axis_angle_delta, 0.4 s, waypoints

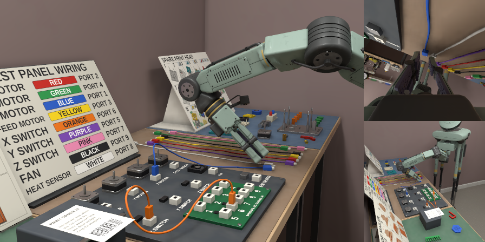R 640 -129 891, -57 46 -68, -35 -88 -31, 20. Base. Camera 1065 800 1199, -23 -95 -22, -97 23 0

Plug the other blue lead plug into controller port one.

position: -0.9 0.6 -1.7; rotation: -0.46 -0.86 0.23 0.1
base: 0.0 0.0 0.0
